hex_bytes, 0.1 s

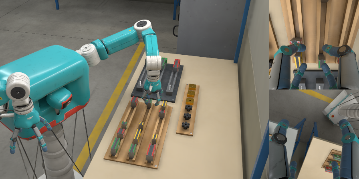R -353 727 769, 0 100 0, 64 1 77, 126, tips 0 -73 123, 72 0 123, 0 72 123, -72 0 123. L 85 907 1233, 0 100 0, -86 0 -51, 51, tips 0 32 123, 33 0 123, 0 -33 123, -33 0 123. Base. Camera 1871, 0 56 83, 100 0 0

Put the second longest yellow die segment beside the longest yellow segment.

8008008008008008000008008008008008008008008008008008008008B68ED80380080080096E800800800800800800800800800800800800800800800
